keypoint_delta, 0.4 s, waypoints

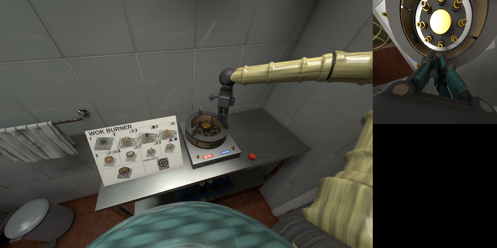R 207 477 549, 3 99 -15, 44 12 89, 9. Base. Camera 679, 0 69 72, 100 0 0

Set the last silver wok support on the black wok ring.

R530511493511500505496498491 B500500500
